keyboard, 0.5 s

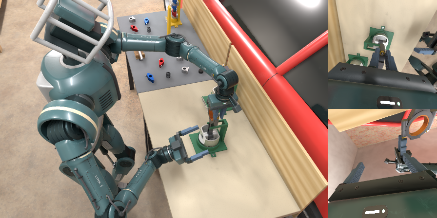R 151 934 634, 90 -37 22, -25 -2 97, 110. L 232 914 741, -1 100 -1, -97 -1 -24, 17. Base. Camera 1170, 0 76 65, 100 0 0

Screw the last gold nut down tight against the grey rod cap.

L> d1 q14 x9
